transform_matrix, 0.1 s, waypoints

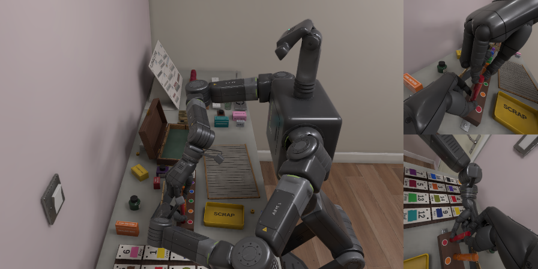R 384 147 149, 0 1 -100, 69 72 0, 3, tips 14 33 125, 16 58 127, 6 44 76, -9 40 67, -21 39 61. L 384 152 71, -56 -48 -67, -65 76 0, 2, tips 15 -35 125, 15 -60 126, 7 -45 63, -10 -43 56, -22 -42 51. Base. Camera 310 999 980, 1 -83 -56, -100 -2 2
right matrix: -0.720 0.694 -0.002 0.384 0.694 0.720 0.008 0.147 0.007 0.005 -1.000 0.149; gripper: 0.003; thumb: 0.014 0.033 0.125; index: 0.016 0.058 0.127; middle: 0.006 0.044 0.076; ring: -0.009 0.040 0.067; little: -0.021 0.039 0.061
left matrix: -0.510 -0.652 -0.561 0.384 -0.441 0.758 -0.480 0.152 0.739 0.003 -0.674 0.071; gripper: 0.002; thumb: 0.015 -0.035 0.125; index: 0.015 -0.060 0.126; middle: 0.007 -0.045 0.063; ring: -0.010 -0.043 0.056; little: -0.022 -0.042 0.051
base: 0.000 0.000 0.000

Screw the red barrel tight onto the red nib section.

right matrix: -0.719 0.695 -0.001 0.384 0.695 0.719 0.010 0.148 0.008 0.007 -1.000 0.150; gripper: 0.001; thumb: 0.016 0.032 0.125; index: 0.016 0.059 0.126; middle: 0.007 0.044 0.076; little: -0.021 0.039 0.060
left matrix: -0.509 -0.652 -0.561 0.384 -0.441 0.758 -0.480 0.152 0.739 0.003 -0.674 0.071; gripper: 0.000; thumb: 0.017 -0.048 0.121; index: 0.017 -0.048 0.122; middle: 0.007 -0.045 0.062; ring: -0.010 -0.042 0.056; little: -0.021 -0.042 0.051
